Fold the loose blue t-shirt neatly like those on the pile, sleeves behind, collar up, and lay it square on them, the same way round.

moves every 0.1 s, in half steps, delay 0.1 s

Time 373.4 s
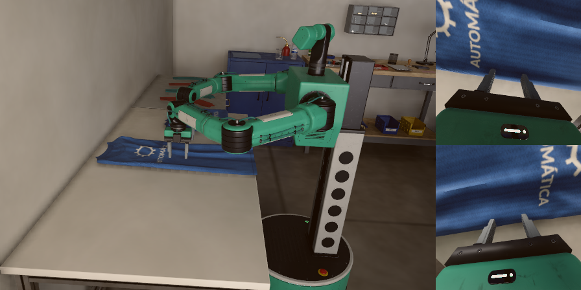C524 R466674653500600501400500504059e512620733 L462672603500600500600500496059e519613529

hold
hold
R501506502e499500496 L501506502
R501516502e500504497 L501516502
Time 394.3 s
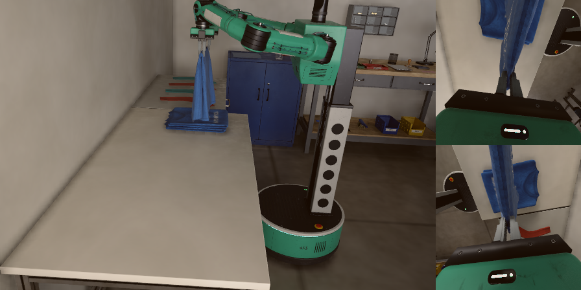C524 R485581747500600500400500504008e531544826 L481578696500600500600500496008e538543625

hold
hold
hold
hold
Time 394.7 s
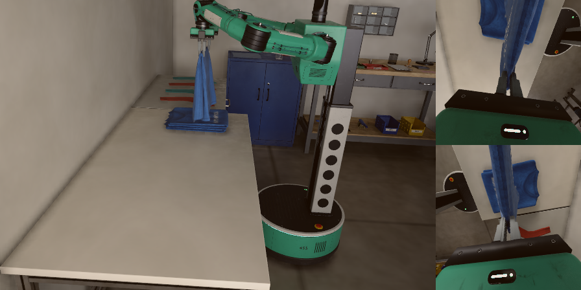C524 R485581747500600500400500504008e531544826 L481578696500600500600500496008e538543624

hold
hold
hold
hold
R491498507501500504500 L491498507501500504500
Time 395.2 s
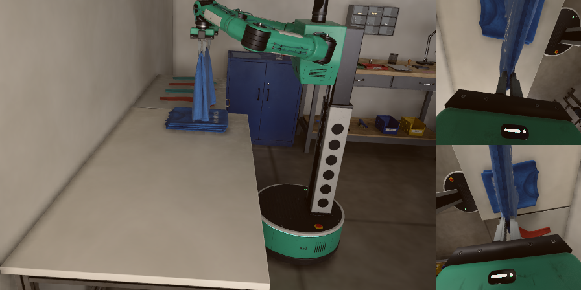C524 R485581747500600500400500504008e531544826 L481578696500600500600500496008e538543624

R476498512501500507500 L476498512499500508500
R468498515500500510500 L468498515499500511500
R464498516499498511500 L465496517500498513500
R460496517500498513500 L463496517500498513500
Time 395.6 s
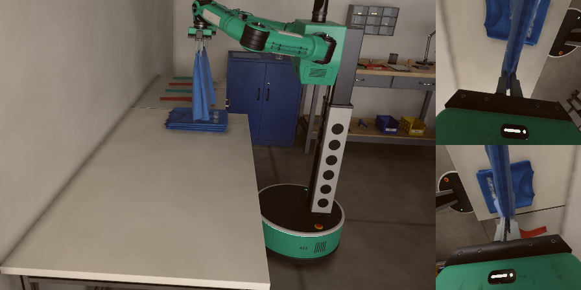C524 R479581749494600500400494504008e531544827 L475578698494600500600506496008e536543628

R460496517501498514500 L460496517501500514500
R455496518500500516500 L455498518501500517500
R451496519500500516500 L451498519501498517500
R449498520500498516500 L449498520501498517500e485496530
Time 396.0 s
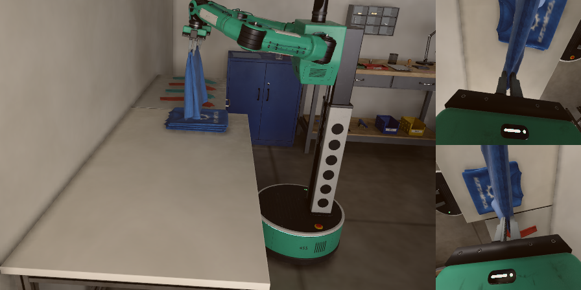C524 R469580753484599500401484503008e532544827 L465578701484599501599516497008e533543633

R447498520499498518500 L447498520499500518500
R444496519499500518500e499498496 L445496521499500518500
R441494519499500518500e499496493 L445496521501498520500
R441494519501498520500 L441496519501498520500
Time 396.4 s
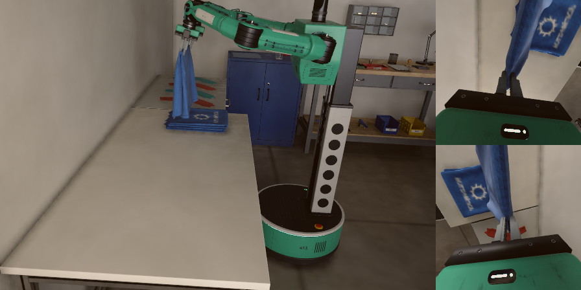C524 R456580757472596500404472502008e532543827 L453578706472596500596528498008e530543639

R440496517501498520500 L440498517501498520500
R437496517501500520500 L438498519501500520500
R435498518499500518500 L437498520501500520500
R435498518499500518500 L435500521501500520500e485504545
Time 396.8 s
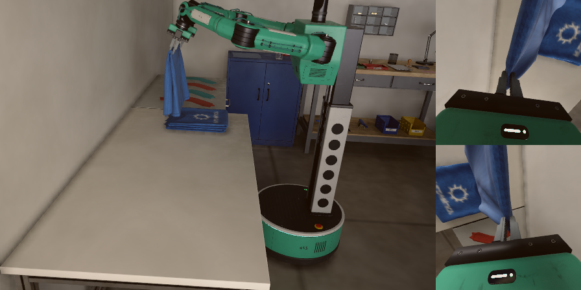C524 R442580761459591500409459501008e531545825 L438578710459591501591541499008e527544647

R437500520499500518500 L437502520501500520500
R437502517501500520500 L437502517499500518500
R438504516501500520500 L440504515499500518500
R442506513499500518500 L444504514501500520500
